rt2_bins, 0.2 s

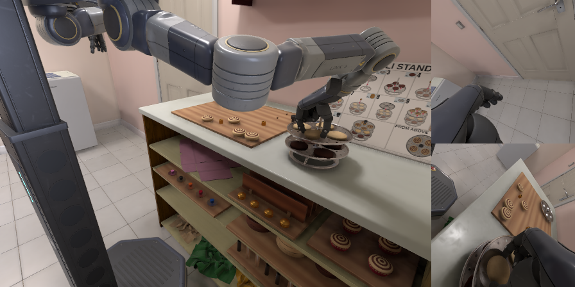R 379 -542 987, 21 -11 -97, 18 98 -7, 26, tips 15 18 124, 15 74 125, 7 44 66, -10 42 59, -22 41 54. L 335 504 1167, 0 0 -100, -79 -61 0, 96, tips 15 12 123, 21 -106 124, 4 -106 125, -13 -107 122, -28 -104 102. Base. Camera -237 -687 1230, 70 56 -44, 62 -78 -1

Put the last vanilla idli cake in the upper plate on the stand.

0 128 129 127 128 128 128 182 128 124 128 128 131 128 128 128 128 128 128 128 128 128 128 128 128 128 128 128 128 0 128 128 128 128 128 128 128 128 128 128 128 128 128 128 128 128 128 128
